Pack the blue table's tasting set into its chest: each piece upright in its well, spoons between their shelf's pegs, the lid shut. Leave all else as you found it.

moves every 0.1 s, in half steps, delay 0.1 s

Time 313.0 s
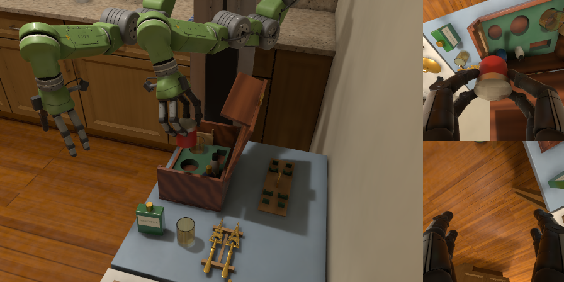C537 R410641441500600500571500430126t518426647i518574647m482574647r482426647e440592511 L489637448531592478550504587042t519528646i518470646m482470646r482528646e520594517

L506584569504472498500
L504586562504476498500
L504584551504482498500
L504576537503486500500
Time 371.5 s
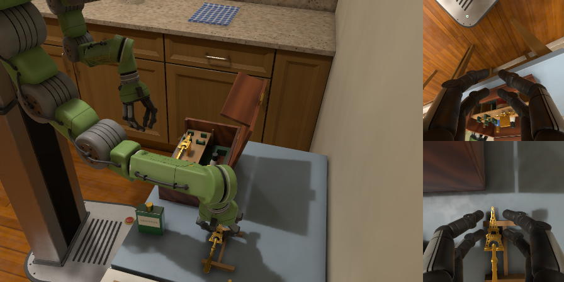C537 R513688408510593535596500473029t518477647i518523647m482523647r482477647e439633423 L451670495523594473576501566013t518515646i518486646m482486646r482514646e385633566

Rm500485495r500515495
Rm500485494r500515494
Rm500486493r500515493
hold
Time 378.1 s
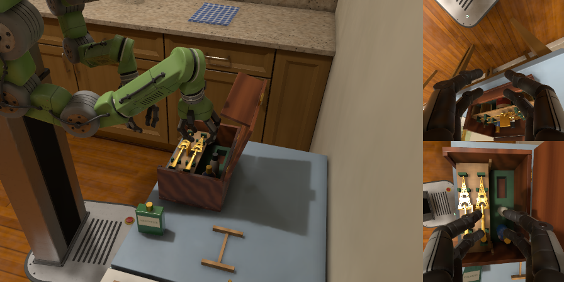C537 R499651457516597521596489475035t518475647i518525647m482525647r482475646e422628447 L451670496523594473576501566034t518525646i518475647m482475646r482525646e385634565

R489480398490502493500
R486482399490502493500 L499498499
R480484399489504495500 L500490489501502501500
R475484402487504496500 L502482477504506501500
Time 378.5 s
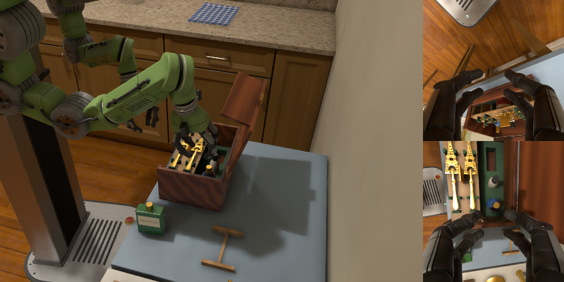C537 R498647435522596515595482475035t518475647i518525647m482525647r482475647e419625441 L451670495523594473575501566034t518525646i518475647m482475646r482525646e385634565

R472484402487506499500 L506480456507512504500
R469486402487506499500 L510478437511516505500
R466486402487506499500 L513478416514522505500
R465486403489506500500 L516478402516526504500
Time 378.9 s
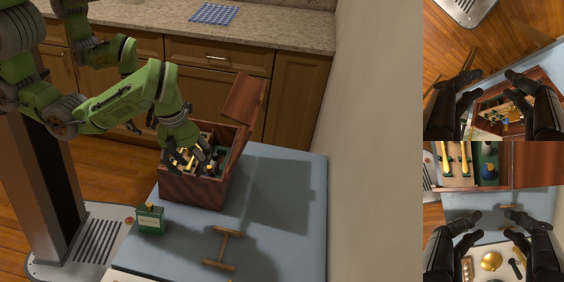C537 R492643413525597506594478473035t518475647i518525647m482525647r482475647e417623436 L452666487518595476580499559034t518525646i518475647m482475646r482525646e395633557

R464486405490506502500 L517476395516528504500
R464484405490504502500 L516476393514530502500
R462484406492502500500 L514478395514534500500
R459482406493500499500 L514480395513536498500
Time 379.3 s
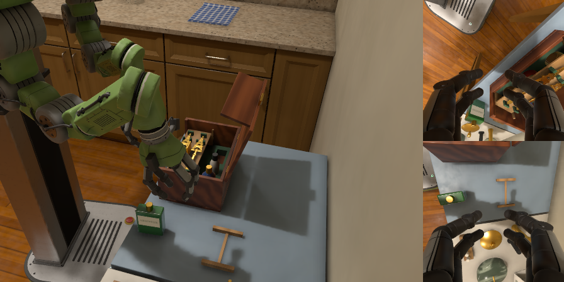C537 R485641391525597498593476471035t518475647i518525647m482525647r482475647e416620430 L457662464511598486591496541034t518525646i518475647m482475646r482525646e411628534

R459480409494498500500 L516482393511534497500
R459482412e498466462 L518484393508534497500e544476393
R465484420497498500500e496468463 L520488395507536501500e542472394
R468484432496498499500e498476468 L520492398507534504500
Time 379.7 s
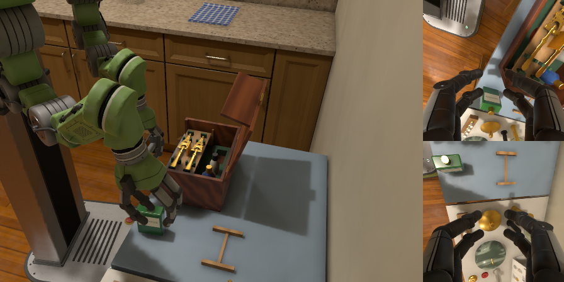C537 R477637370525597496593475473035t518475647i518525647m482525647r482475647e416615422 L461658441509599493598492515034t518525646i518475647m482475646r482525646e422620511

R475486445 L520496406506530506500
R481488459 L519502419504526507500
R485492475497498500500 L515510437503522506500
R490494488 L510516454502516504500
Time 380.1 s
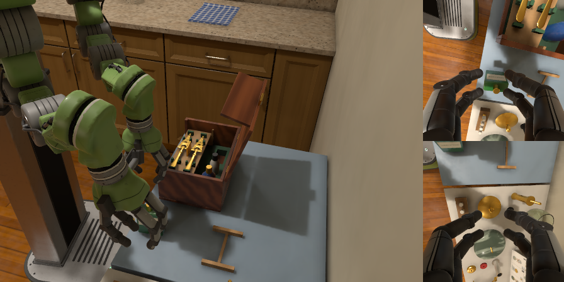C537 R472635357525597495593474474035t518475647i518525647m482525647r482475647e416611415 L465657420503600499600497492034t518525646i518475647m482475646r482525646e431610490

R494494494 L506518476500510503500
L503514491
R497498503 L500512500
L499506501
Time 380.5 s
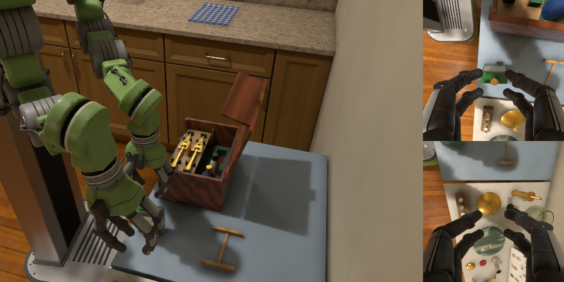C537 R471634355525597494593474475035t518475647i518525647m482525647r482475647e416610414 L467660413500600501599500484034t518525646i518475647m482475646r482525646e434605483

hold
hold
L500500503
hold
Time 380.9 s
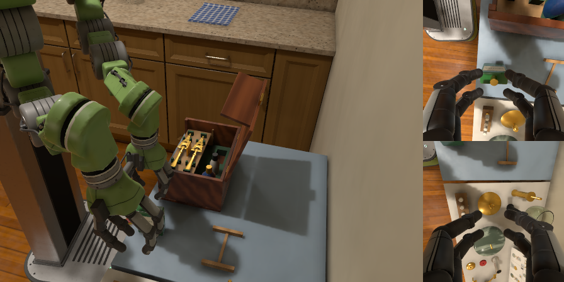C537 R471634355525597494593474475035t518475647i518525647m482525647r482475647e416610414 L467661413500600500599500484034t518525646i518475647m482475646r482525646e434606483

hold
hold
hold
L497496506
hold
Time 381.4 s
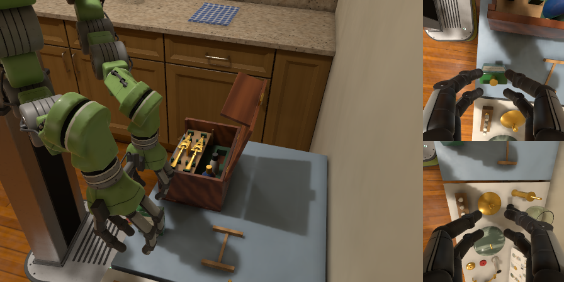C537 R471634355525597494593474475035t518475647i518525647m482525647r482475647e416610414 L467661413500600500599500484034t518525646i518475647m482475646r482525646e434606483

hold
R499496504
hold
R497498503 L499506501500502500500i500501500m500501500r500499500
L500520500t500493498i500511497m500511497r500489497
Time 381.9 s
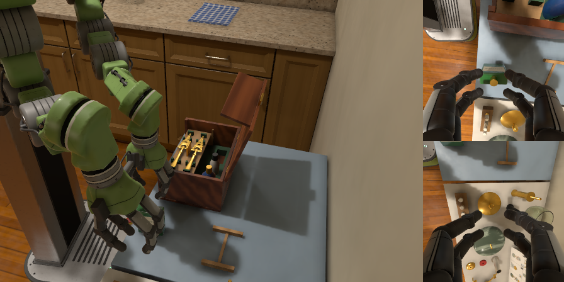C537 R471634355525597494593474475035t518475647i518525647m482525647r482475647e416610414 L467661413500600500599500484034t518525646i518475647m482475646r482525646e434606483

L500532500500502500500t500499500i500502500m500502500r500498500
L499536501t500495499i500508498m500508498r500493498
L499532504t500487497i500518494m500518494r500482494
L499524504t500499500i500502500m500502500r500498500
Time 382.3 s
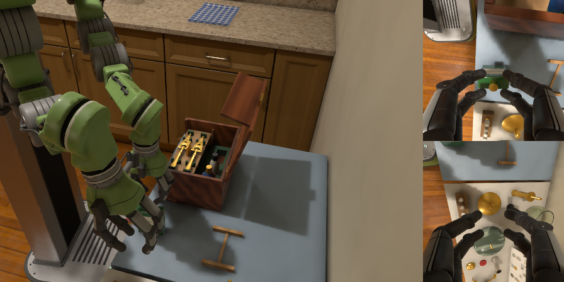C537 R471634355525597494593474475035t518475647i518525647m482525647r482475647e415610414 L468667413500600501598500482026t518522646i518480646m482480646r482520645e434608483

L497514503t500504501i500493502m500493502r500506502
Lt500508503m500490503r500510504
Li500492502m500492502r500509503
Lt500501501m500497501r500503501
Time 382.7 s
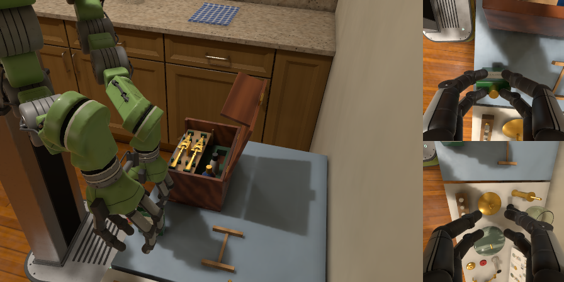C537 R471634355525597494593474475035t518475647i518525647m482525647r482475647e415610414 L467671413500600500598500482024t518521646i518481646m482480646r482520646e434610483

Lm500500501
Lm500508501r500491500
hold
Lm500509500r500491500
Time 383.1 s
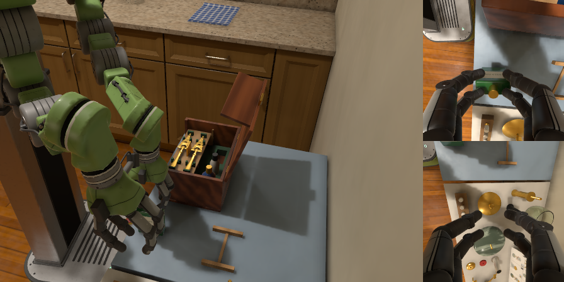C537 R471634355525597494593474475035t518475647i518525647m482525647r482475647e415610414 L468671413500600500598500482028t518522647i518478646m482478647r482522647e434610483

Lm500509499r500491499
Lr500490498
Lm500510498r500489498
Lm500513496r500488497
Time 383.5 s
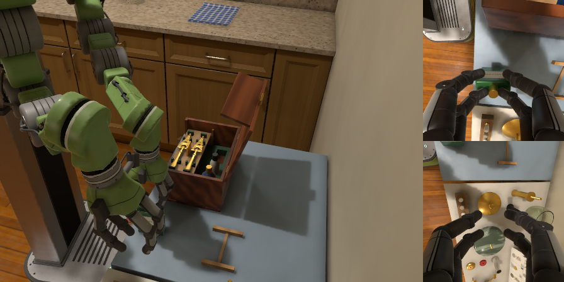C537 R471634355525597494593474475035t518475647i518525647m482525647r482475647e415610414 L468671413500600500598500482028t518522647i518478646m482485648r482515648e434610483

Lm500514495r500487496
Lm500516494r500485495
Lr500484494
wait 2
L497486503
L497472503
L499450501
L499430501
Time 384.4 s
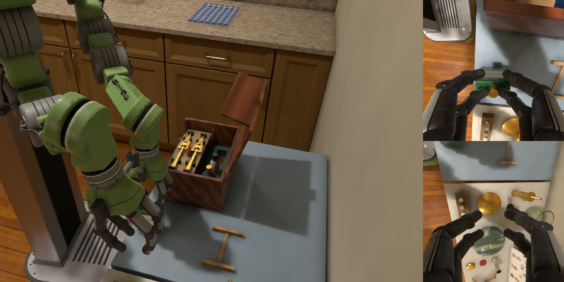C537 R471634355525597494593474475035t518475647i518525647m482525647r482475647e415610414 L467668413500600500598500482028t518522647i518478646m482486648r482515649e434609483

L499414501500498497500
L496412502501496496500
L494418500503494494500
L496430499503492494500
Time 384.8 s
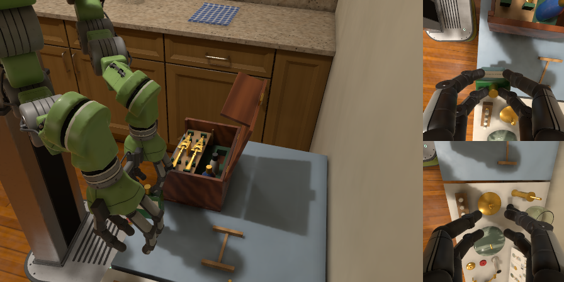C537 R471634355525597494593474475035t518475647i518525647m482525647r482475647e415610414 L467652413502600500599498484028t518522647i518478646m482486648r482515649e434601482

L497446503503490494500
L500458511501488496500
L508466530497482494500
L517472552494476494500
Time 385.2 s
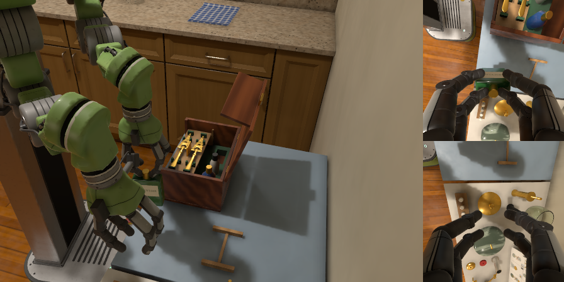C537 R471634355525597494593474475035t518475647i518525647m482525647r482475647e415610414 L467641413506600502599494491028t518522647i518478646m482486648r482515649e433594481

L527478576491472495500
L536482592489470495500
L538486599487468496500
Re501498499 L539490601486468495500e499538576
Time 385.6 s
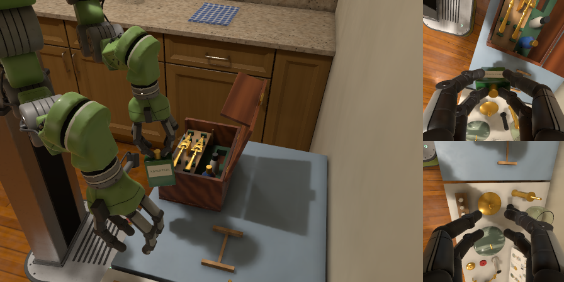C537 R471634355525597494593474475035t518475647i518525647m482525647r482475647e415610414 L473636427511599497599490511028t518522647i518478646m482486648r482515649e432598494

L541494602486470495500
L541496602489470495500
L544498599489468495500
L544502596490466493500
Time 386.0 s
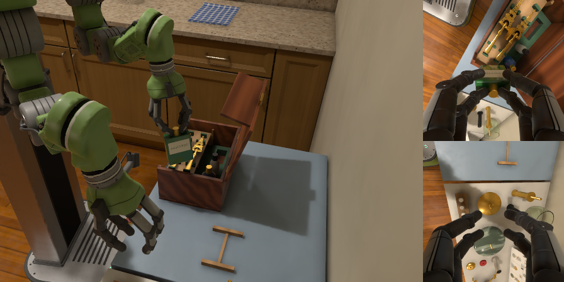C537 R471634355525597494593474475035t518475647i518525647m482525647r482475647e415610414 L482634449516598489593489535028t518522647i518478646m482486648r482515649e430606512

L543506591491464495500
L542510584494464497500
L542514572497464500500
L540518560499462501500
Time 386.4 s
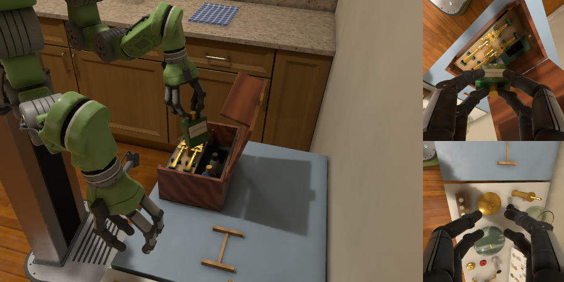C537 R471634355525597494593474475035t518475647i518525647m482525647r482475647e415610414 L492636468523597487580489558028t518522647i518478646m482486648r482515649e428612523

L538522547502464504500
L536524534503466508500
L533528520505466513500
L530530509503466514500
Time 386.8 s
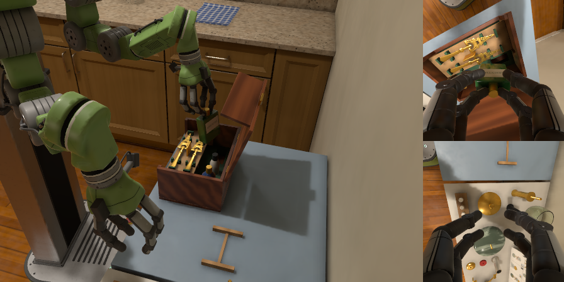C537 R471634355525597494593474475035t518475647i518525647m482525647r482475647e415610414 L500641479521598494562492578028t518522647i518478646m482486648r482515649e431612525

L528532502503468514500
L527534501502470516500
L524534501500474514500
L520532502499476513500
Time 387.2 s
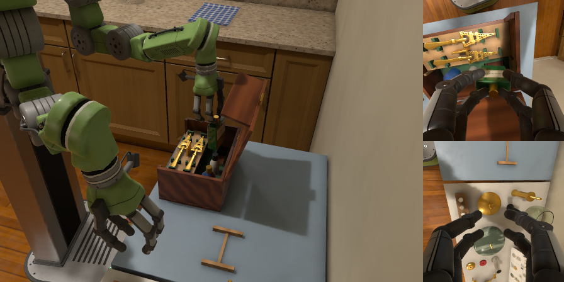C537 R471634355525597494593474475035t518475647i518525647m482525647r482475647e415610414 L507649479509600500542496591028t518522647i518478646m482486648r482515649e440608522

L516532501499480510500
L511528503499486507500
L506522503497492503500
L501514501499496499500
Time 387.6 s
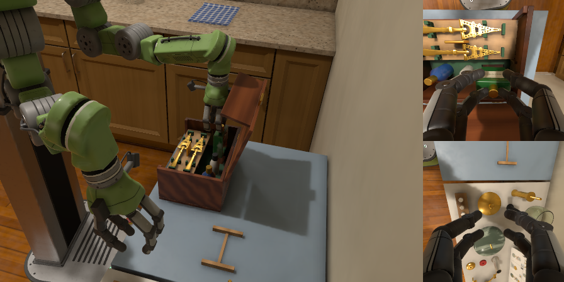C537 R471634355525597494593474475035t518475647i518525647m482525647r482475647e415610414 L511657479500600501528499596028t518522647i518478646m482486648r482515649e446607520

L499506501
L499500501500500500500
hold
L499498501499500499500
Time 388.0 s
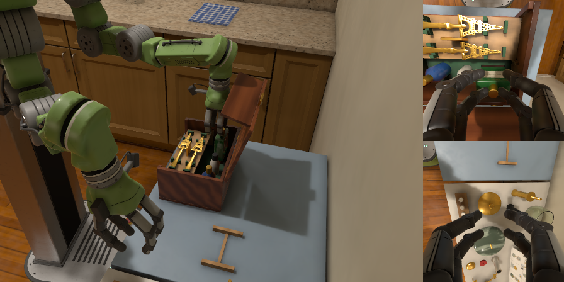C537 R471634355525597494593474475035t518475647i518525647m482525647r482475647e415610414 L511659479500600501526499596028t518522647i518478646m482486648r482515649e446608520

hold
L497496503
hold
L499498501
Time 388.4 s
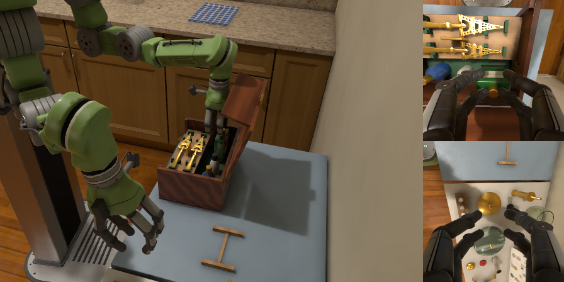C537 R471634355525597494593474475035t518475647i518525647m482525647r482475647e415610414 L511660479500600500526500596028t518522647i518478646m482486648r482515649e446608520

L500500500501500499500
L500502500
L499504501
L497504503
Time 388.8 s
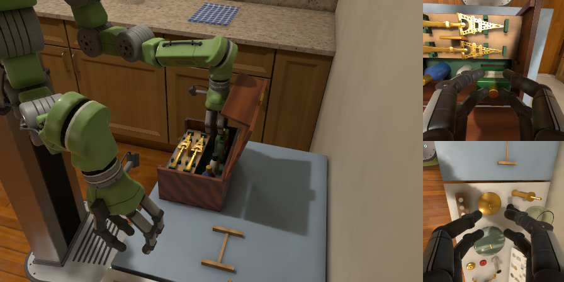C537 R471634355525597494593474475035t518475647i518525647m482525647r482475647e415610414 L512660479500600501526499596028t518522647i518478646m482486648r482515649e446608519

L494504503
L492502503
L490498505
L489498506
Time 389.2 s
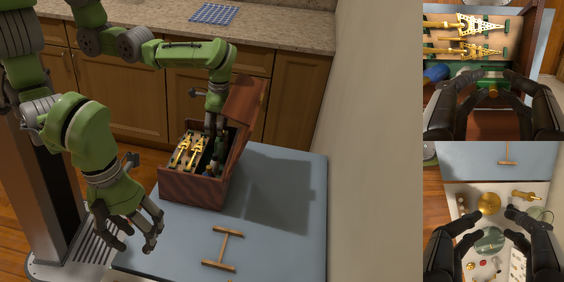C537 R471634355525597494593474475035t518475647i518525647m482525647r482475647e415610414 L511662479500600501526499596028t518522647i518478646m482486648r482515649e446609520

L486498506
L487496505500500500500
L489498506
L493500504
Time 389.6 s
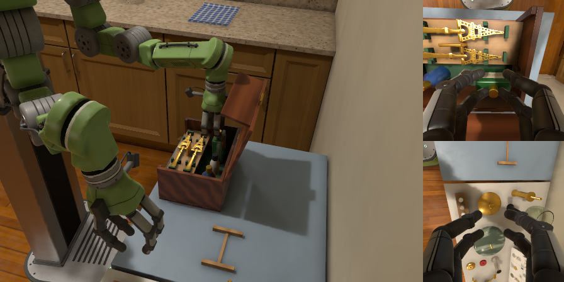C537 R471634355525597494593474475035t518475647i518525647m482525647r482475647e415610414 L509662480500600501526499596028t518522647i518478646m482486648r482515649e444610521

L499504501
L503506500
L504506501
L506504503
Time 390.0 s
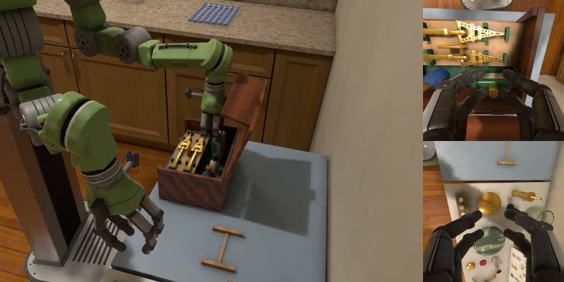C537 R471634355525597494593474475035t518475647i518525647m482525647r482475647e415610414 L508663480500600501526499596028t518522647i518478646m482486648r482515649e444611521

L504504501
L503506500
L503508500
L501508501
